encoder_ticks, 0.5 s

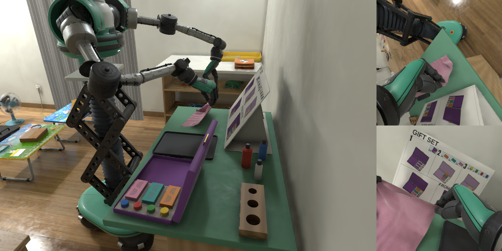R joints 41 45 -61 107 17 -56 77, 532 -117 946, 20 25 -95, 98 -14 17, 0, tips 13 40 125, 20 49 125, 4 48 126, -13 47 122, -28 49 109. L joints 82 21 -99 54 113 -78 -162, 557 89 943, 38 -36 -85, 92 2 40, 0, tips 9 -42 124, 20 -47 125, 4 -53 127, -13 -47 122, -27 -49 110. Torso joints 368. Base. Camera 499 -1200 1358, -6 89 -45, 100 6 -2
2513,2564,1355,3262,2236,1407,2922,0,13,40,125,20,49,125,4,48,126,-13,47,122,-28,49,109,2980,2284,925,2657,3335,1155,210,0,9,-42,124,20,-47,125,4,-53,127,-13,-47,122,-27,-49,110,368,0,0,2048

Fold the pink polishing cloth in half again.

2515,2652,1380,3444,2292,1326,2953,0,17,59,118,20,38,121,5,43,123,-13,47,122,-28,49,109,3018,2425,963,2879,3389,1106,277,0,17,-60,118,20,-39,121,5,-44,123,-13,-46,122,-27,-49,110,368,0,0,2048
